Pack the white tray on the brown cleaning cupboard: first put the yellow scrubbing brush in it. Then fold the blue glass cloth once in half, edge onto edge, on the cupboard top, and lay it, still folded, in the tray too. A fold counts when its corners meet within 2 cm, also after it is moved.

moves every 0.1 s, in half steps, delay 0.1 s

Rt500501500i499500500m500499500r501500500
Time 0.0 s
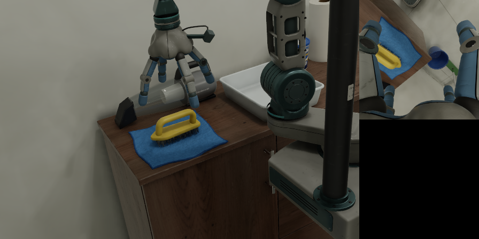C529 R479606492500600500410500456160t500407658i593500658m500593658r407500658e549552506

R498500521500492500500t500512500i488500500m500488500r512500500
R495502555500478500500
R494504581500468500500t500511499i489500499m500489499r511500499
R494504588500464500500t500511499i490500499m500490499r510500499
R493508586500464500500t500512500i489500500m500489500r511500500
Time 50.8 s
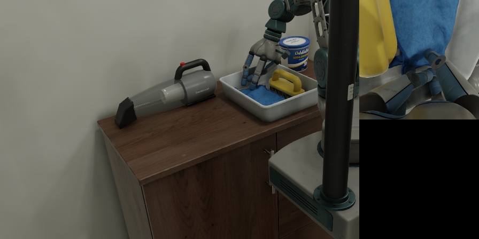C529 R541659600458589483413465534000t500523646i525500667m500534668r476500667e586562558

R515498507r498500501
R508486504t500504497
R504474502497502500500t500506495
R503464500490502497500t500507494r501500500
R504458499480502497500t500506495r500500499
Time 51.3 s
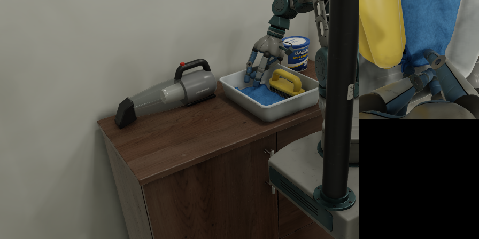C529 R545655602458589482413466535000t500524646i525500667m500535669r473500668e588562558

R507456500472504495500t500505496r499500500
R513462501471506494500t500504496m500494499
R513480501481502494500t500504497
R506496498490500497500m500495499
Rt500507494m500495499
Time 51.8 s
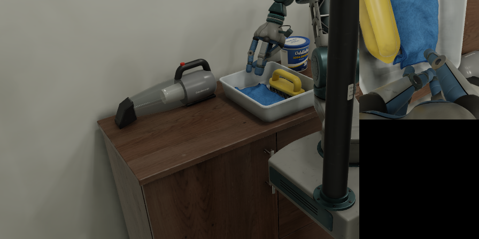C529 R547647602462586466412478543000t500523647i525500667m500535669r473500668e588568568

Rt500503497
Rt500503497m500495499
Rt500502497m500494499
R504506502t500503496m500495499
R515520504498496501500t500504496
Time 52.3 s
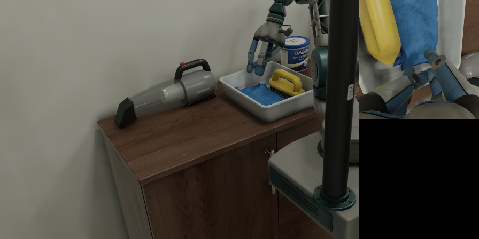C529 R547647601462586465412478543000t500523646i525500667m500535668r473500668e588569568

R520532503497494500500m500496499
R518536504496494498500
R511532502496496498500t500504497
R507528503497496500500t500503497
R503522500
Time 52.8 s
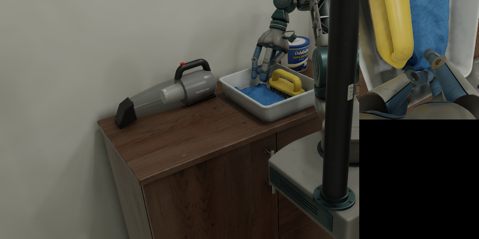C529 R551655602464585461411480540000t500523646i525500667m500534668r473500668e590573572

R500518500499498498500
R498510501503500500500
R495506503512502504500t500504497
R495504503518504504500m500495499r500500499
R495502503521506505500t500505496r497500500
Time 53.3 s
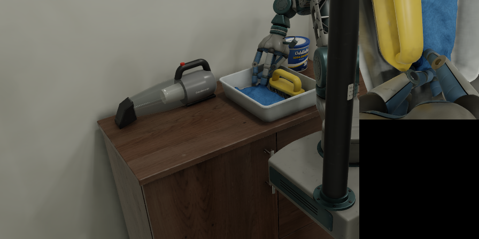C529 R551658603463585463411478539000t500523645i525500667m500534668r475500668e590572571

R493502505521506505500m500495500r498500500
R495502503521506505500m500494500r499500500
R493504505521506505500
R493504505521504505500t500505496m500494499
R497502502517504503500m500494499r500500501
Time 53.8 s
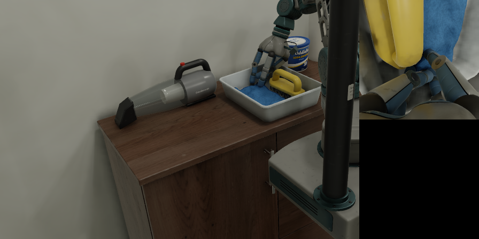C529 R549659604457589484414465538000t500523646i525500667m500535669r477500667e591563559

Rt500506496
R498496501m500493499r497500501
R498486501t500505496m500494500
R499476498m500493499r497500500
R497470495m500493499
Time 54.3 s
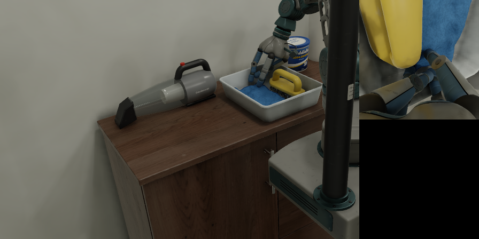C529 R549658605456589489415463537000t500524646i525500667m500536669r474500668e591561556

R490466490495500496500t500508494m500494499
R483460483486500490500m500494499r499500500
R479462478481500487500t500506494
R477468475480500485500t500503497m500493499
R483478480484500487500
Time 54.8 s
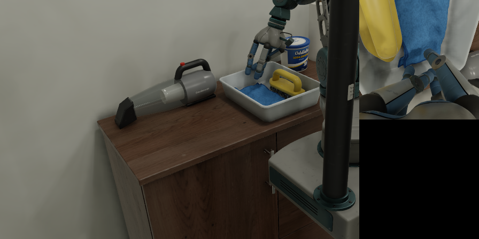C529 R546649601461590482413471540000t500525645i525500667m500537669r473500668e588560555

R493490490t500506495
Rt500506494m500494499
R502500499500500500500t500505495
Rm500494499
Rt500504496
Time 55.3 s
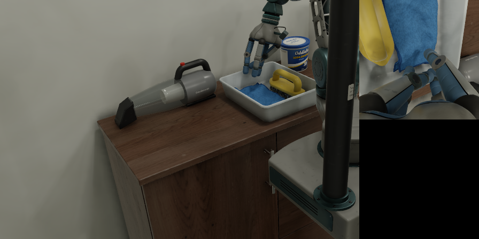C529 R544646598467591476412479542000t500525645i525500667m500537669r473500668e585560556

R506494488502498499500t500504496m500494498
R516478467504498499500m500495499
R527470441508496497500m500494498e527470427
R539472423509494496500t500503496m500495499
R542482414510494497500
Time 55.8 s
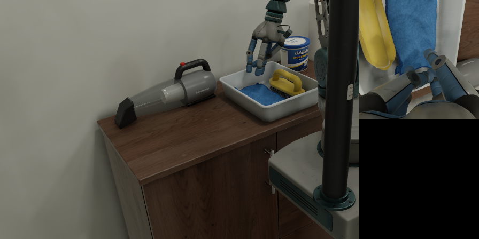C529 R547642592468592478411479540000t500525644i525500667m500536668r473500668e588556547

R542490411510494497500t500503497
R540494418509494496500m500496499
R533496432507496495500
R522498455503496498500t500503497
R510498480
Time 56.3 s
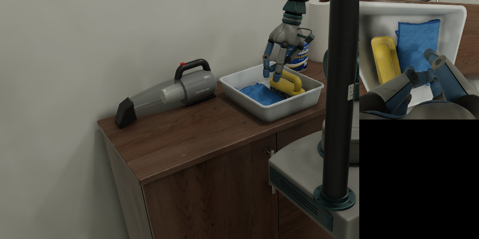C529 R558640569472595486408477533000t500525644i525500667m500535667r473500668e597553516

hold
R498500501499500498500
hold
Rm500497499
R489494495507500500500t500502497
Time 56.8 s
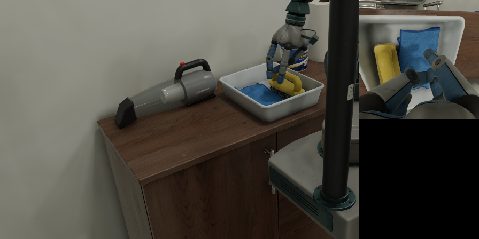C529 R559639568472595486408478533000t500524644i525500667m500535667r473500668e598553516

R470482485517498500500
R454472476526496499500t500502498
R451468476528496497500
R462476481522498499500
hold
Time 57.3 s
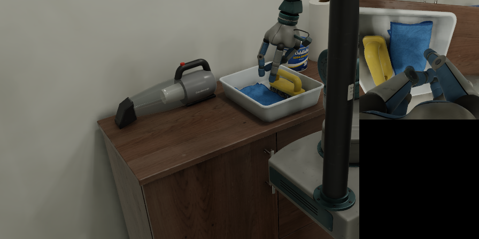C529 R550634564473596503407474526000t500524644i525500667m500534667r473500668e601557500

R496498498
hold
hold
Rt500497503i504500501m500501500r496500501
Rt500472517i521500502m500518501r479500501
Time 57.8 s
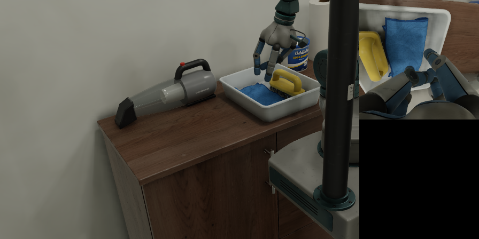C529 R548633563473596505407473525000t500524644i526500668m500535667r472500668e601558500

Rt500437525i545500498m500541497r458500498
Rt500410516i553500492m500554491r448500492
Rt500413498i548500488m500545489r454500488
Rr470500489
Rt500473491m500511495
